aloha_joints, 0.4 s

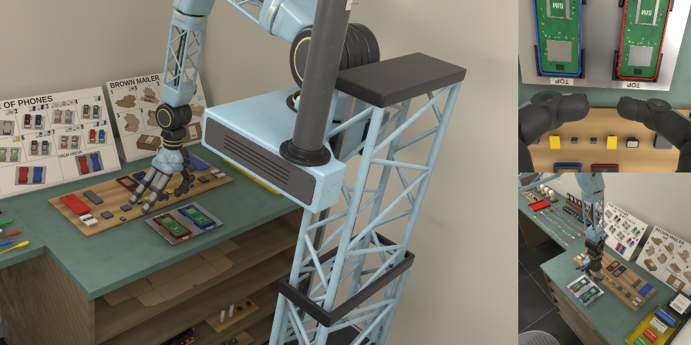R joints 9 74 4 102 -18 9 -80, 599 -51 69, -8 3 -100, 1 100 3, 25, tips 0 -26 158, 30 121 161, 0 22 160, -30 124 157. Torso joints 847. Camera -553 894 1022, 57 -67 -49, -70 -70 13
[0.163, 1.296, 0.066, 1.782, -0.308, 0.159, -1.401, 0.16, 0.000, -0.026, 0.158, 0.030, 0.121, 0.161, 0.000, 0.022, 0.160, -0.030, 0.124, 0.157, 0.847]

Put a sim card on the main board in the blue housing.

[0.280, 1.381, 0.152, 1.479, -0.337, 0.484, -1.499, 0.00, 0.000, -0.019, 0.154, 0.030, 0.123, 0.158, 0.000, 0.010, 0.154, -0.030, 0.123, 0.158, 0.848]
